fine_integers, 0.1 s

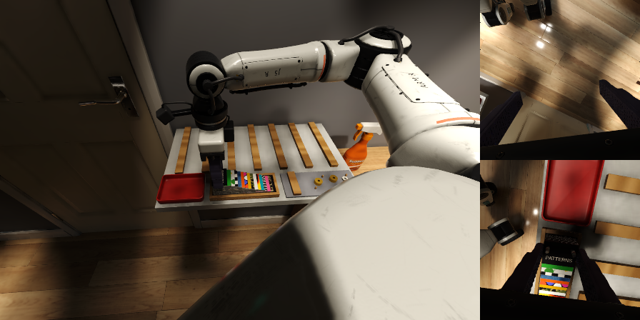R 415 -218 68, 0 0 -100, 81 -59 0, 55. L 405 245 254, 0 0 -100, 0 100 0, 128. Base. Head -40 46. Camera 131 -52 456, 53 -45 -72, -65 -76 0
41505,-21785,6756,27993,14253,2,5544,40528,24534,25446,-11,31412,-3,12800,0,0,0,-7056,8013

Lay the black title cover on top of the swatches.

41498,-21782,6757,27996,14252,30,6844,40529,24536,25443,-10,31413,-2,12800,2,1,0,-7054,8013
